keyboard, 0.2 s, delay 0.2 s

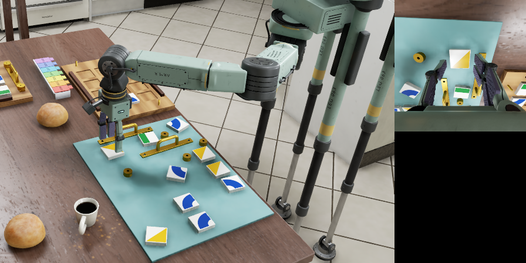R -132 930 1207, 0 100 0, -56 0 83, 59. Base. Camera 986, 7 59 81, 99 -11 0

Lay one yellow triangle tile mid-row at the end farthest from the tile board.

> f3
